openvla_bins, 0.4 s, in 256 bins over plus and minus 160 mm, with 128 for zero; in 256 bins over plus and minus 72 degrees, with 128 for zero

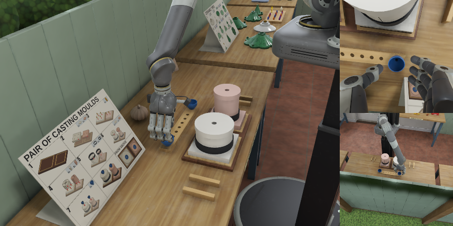R -13 66 1207, 7 84 54, -32 53 -78, 70, tips 0 -47 176, 30 45 178, 0 46 178, -30 45 178. Base. Camera 1619, -7 -84 -54

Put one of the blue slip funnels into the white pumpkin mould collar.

129 131 131 128 128 128 118 128 128 128 128 128 128 128 128 128 128 128 128 128 128 128
